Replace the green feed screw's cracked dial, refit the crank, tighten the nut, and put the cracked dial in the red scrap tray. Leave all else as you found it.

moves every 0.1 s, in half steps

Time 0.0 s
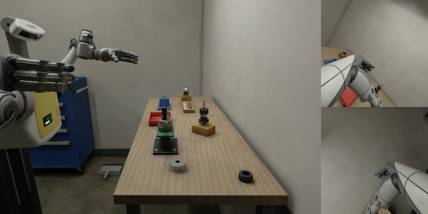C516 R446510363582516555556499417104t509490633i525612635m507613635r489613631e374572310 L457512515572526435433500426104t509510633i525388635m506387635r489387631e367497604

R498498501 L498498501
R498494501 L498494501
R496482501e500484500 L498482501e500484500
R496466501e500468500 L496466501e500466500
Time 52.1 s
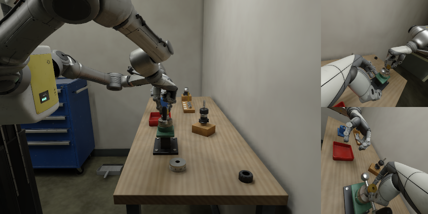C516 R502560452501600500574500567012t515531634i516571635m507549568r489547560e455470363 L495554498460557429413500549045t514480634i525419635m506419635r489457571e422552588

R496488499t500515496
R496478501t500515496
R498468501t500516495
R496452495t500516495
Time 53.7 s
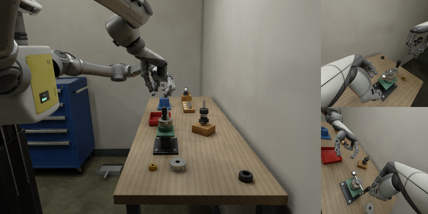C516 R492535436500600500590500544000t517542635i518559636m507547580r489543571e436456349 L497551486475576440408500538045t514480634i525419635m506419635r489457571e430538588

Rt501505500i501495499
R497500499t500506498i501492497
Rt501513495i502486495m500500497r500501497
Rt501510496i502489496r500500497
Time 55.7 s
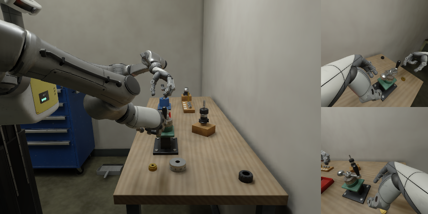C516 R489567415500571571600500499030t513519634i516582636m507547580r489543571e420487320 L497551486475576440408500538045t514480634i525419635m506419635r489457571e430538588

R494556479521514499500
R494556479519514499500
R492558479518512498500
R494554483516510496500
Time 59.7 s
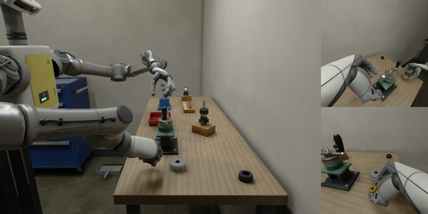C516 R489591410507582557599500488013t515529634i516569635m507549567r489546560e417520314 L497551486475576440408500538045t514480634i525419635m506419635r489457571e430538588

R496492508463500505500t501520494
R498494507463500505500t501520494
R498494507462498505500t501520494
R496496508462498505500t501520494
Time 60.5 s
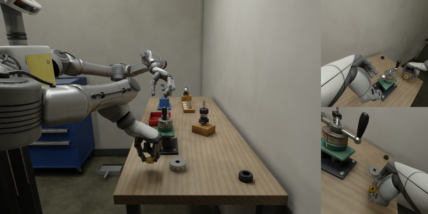C516 R488590410500600505599500488013t515529634i516569635m507549567r489546560e437520327 L497551486475576440408500538045t514480634i525419635m506419635r489457571e430538588

R496498508462500505500t501520494e566494559
R498498507462500505500t501520494
R499498509463500505500t501520494
R499500509463500503500t501520494
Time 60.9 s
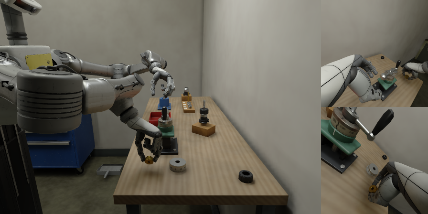C516 R488590411497598478599500488013t515529634i516569635m507549567r489546560e450520339 L497551486475576440408500538045t514480634i525419635m506419635r489457571e430538588

R496500508461500504500t501520494
R496500508463500505500t501520494e550498573
R496500508465500504500t501520494e548484572
R498504507472500504500t501520494e540480562
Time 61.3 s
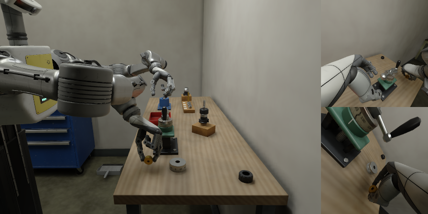C516 R487590411495589456599500488013t515529634i516569635m507549567r489546560e460518353 L497551486475576440408500538045t514480634i525419635m506419635r489457571e430538588

R499508504480500503500t501520494e528486547
R498514501487500500500t501520494e519492534
R498518501494500500500t501520494e513496523
R498520501t501520494e508498516
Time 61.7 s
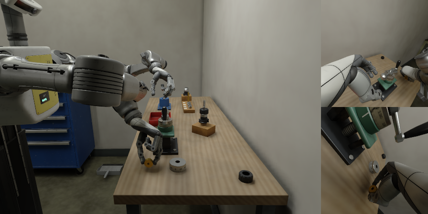C516 R487593411493584446599500488013t515529634i516569635m507549567r489546560e465516361 L497551486475576440408500538045t514480634i525419635m506419635r489457571e430538588

R498520501t501520494e506498511
R497516499500500500500t500512497i502488497e504500511
R497508499t500502500i500498500e505492509
R497504499t500499500i500501500e503494508
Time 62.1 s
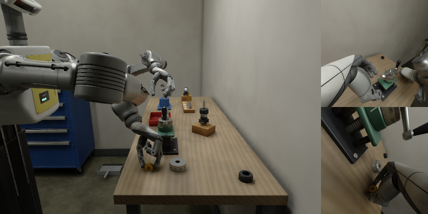C516 R487597411493584446599500488014t515529634i516570636m507549567r489546560e466515363 L497551486475576440408500538045t514480634i525419635m506419635r489457571e430538588

Re501496504
Rt500499500
Ri500501500
Rt500496500i500504500
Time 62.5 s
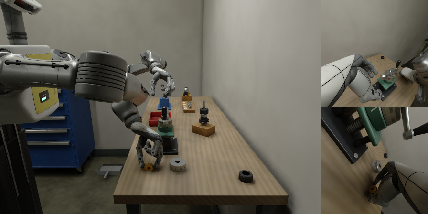C516 R487597411493584446599500488017t515527634i516571636m507549567r489546560e466514364 L497551486475576440408500538045t514480634i525419635m506419635r489457571e429538588

Rt499493499i500509499m500499505r500498504
Rt499493500i500510500m500499506r500499506
Ri500506500m500500506r500499506
Rt500499500m499500507r500499506
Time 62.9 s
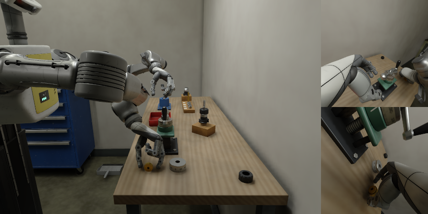C516 R487597411493584446599500488029t513519634i516581635m507548574r489545566e466514364 L497551486475576440408500538045t514480634i525419635m506419635r489457571e430538588

Ri500501500r500499505
R498496501t500499500m500499505r500499504e503492508
Rt500499500i500501500m500500502e506484511
R498494501
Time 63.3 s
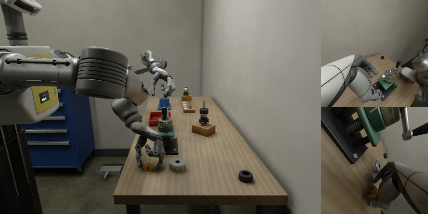C516 R487597411493584446599500488029t513519634i516582635m507547580r489543571e466512365 L497551486475576440408500538045t514480634i525419635m506419635r489457571e430538588

R497490499m500500501e502484506
R497476499e501474504
R499464498502500499500
R497464497510500498500
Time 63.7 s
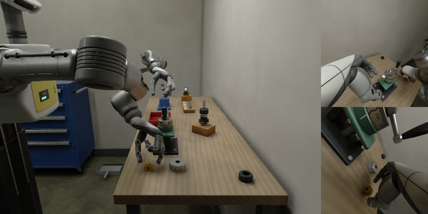C516 R487591411494585447599500488029t513519634i516582635m507547580r489543571e466507365 L497551486475576440408500539045t514480634i525419635m506419635r489457571e429537588

R498472494518500498500
R500482494528500496500
R497490492535500496500
R497494491538500495500
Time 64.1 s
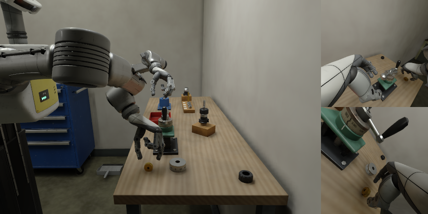C516 R487588411496594467599500488029t513519634i516582635m507547580r489543571e460504353 L497551486475576440408500538045t514480634i525419635m506419635r489457571e429538588

R497494491538500495500e447514424
R497494491539500496500
R497494491539500496500
R497494492538500495500
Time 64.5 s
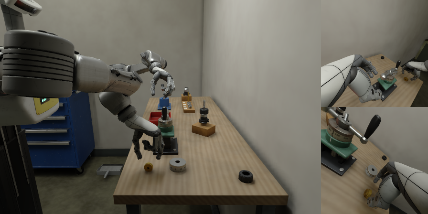C516 R487588410499600491599500488029t513519634i516582635m507547580r489543571e448505337 L497551486475576440408500538045t514480634i525419635m506419635r489457571e430538588

R497496492538500495500
R497496491538500495500
R497498491538502495500
R497498492541500496500
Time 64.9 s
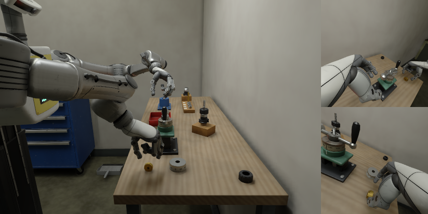C516 R487587410503598519599500488029t513519634i516582635m507547580r489543571e436505326 L497551486475576440408500538045t514480634i525419635m506419635r489457571e430539588

R497498492541500496500
R497500492538500495500
R497500492538500495500
R497500492538500495500
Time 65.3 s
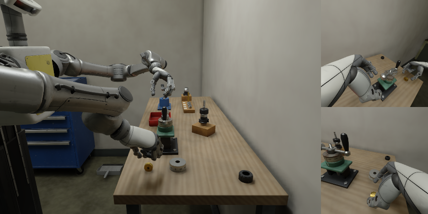C516 R487587409506587549599500488029t513519634i516582635m507547580r489543571e424506318 L497551486475576440408500538045t514480634i525419635m506419635r489457571e430539588

R497500492538500495500
R497500492539500496500
R498500494539502496500
R497502497537502495500
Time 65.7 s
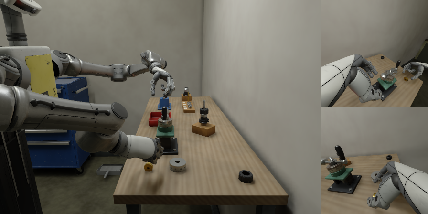C516 R487586409508570571599501488029t513519634i516582635m507547580r489543571e416509314 L497551486475576440408500538045t514480634i525419635m506419635r489457571e430539588

R497502497532500495500
R497500497524500496500
R497500499516500496500e482534492
R498498501
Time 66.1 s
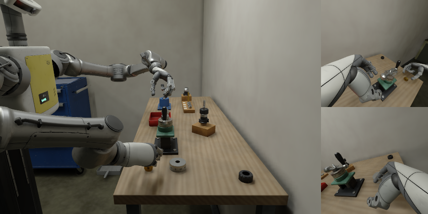C516 R487586409509558581599500488029t513519634i516582635m507547580r489543571e410516311 L497551486475576440408500538045t514480634i525419635m506419635r489457571e430539588

hold
hold
hold
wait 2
R497500503
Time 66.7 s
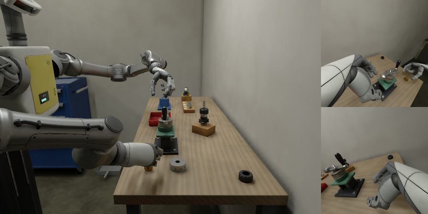C516 R487586409510557581599500488029t513519634i516582635m507547580r489543571e410517311 L497551486475576440408500538045t514480634i525419635m506419635r489457571e430539588

hold
hold
R493514498e495520498
R490530495e491538499
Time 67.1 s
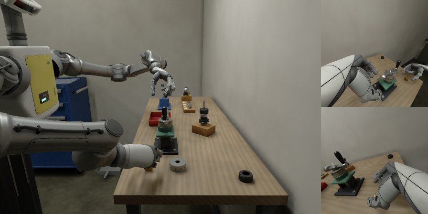C516 R486588409510558581599500488029t513519634i516582635m507547580r489543571e409519311 L497551486475576440408500538045t514480634i525419635m506419635r489457571e430538588

R492536495e489544498
R493536498t500502500i500498500e494540500
R496532499t501505500i500495500e497538503
R496526501
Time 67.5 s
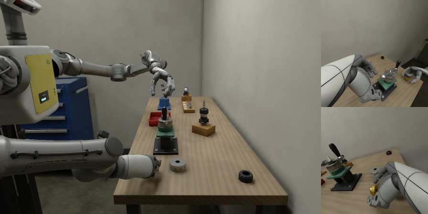C516 R486596408510557581599500488025t514522634i516579635m507547580r489543571e407527311 L497551486475576440408500538045t514480634i525419635m506419635r489457571e430538588

R498514501t501504500i500495500
Rt501504500i500495500
Ri500495500
Rt501504500i500495500
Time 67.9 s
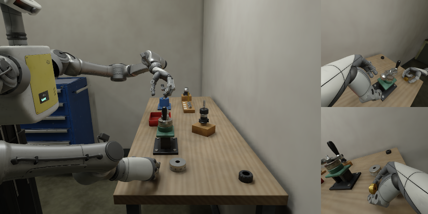C516 R486597408510557581599500488018t515526634i517574636m507547580r489543571e407530311 L497551486475576440408500538045t514480634i525419635m506419635r489457571e430538588

Rt501504500i500495500
Rt501504500i500494500
Rt500501500i499499500
Rt501506499i501492498m500500499r500500499
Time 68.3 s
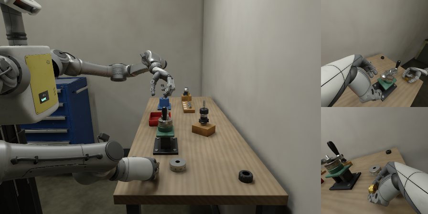C516 R486597408510557581599500488015t515528634i516571636m507547580r489543571e407529311 L497551486475576440408500538045t514480634i525419635m506419635r489457571e430538588

Rt501514496i502485495m500500496r500500497
Rt502520494i503480493
Rt502520494m500500496r500500497
Rt502521494i503481494m500500497r500500497
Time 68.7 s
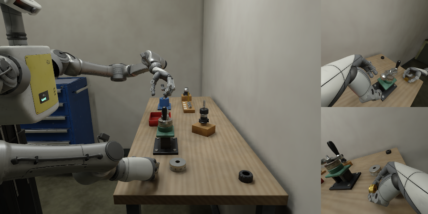C516 R486597408510557581599500488012t515530634i516569635m507547576r489543568e407530311 L497551486475576440408500538045t514480634i525419635m506419635r489457571e430538588

R498496501t501520494m500500497r500500497
R498480501t501520494m500500497r500500497
R499462503498500501500t501520494m500500497r500501497e503474497
R498462505486500503500t501520494m500500497r500501497e513466502
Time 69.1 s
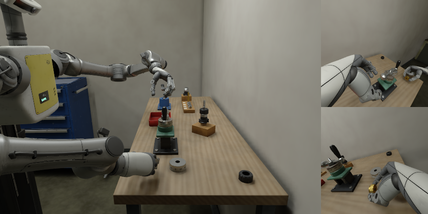C516 R486592408510559580599500488012t515530634i516569635m507547572r489544563e407527311 L497551486475576440408500538045t514480634i525419635m506419635r489457571e430538588

R496474506474500503500t501520494m500500497r500501497e526460508
R496484508467500503500t501520494m500500497r500501498e533462509
R498490507465500504500t501520494i503480493m500501498
R496494508463500505500t501520494m500501498r500502499
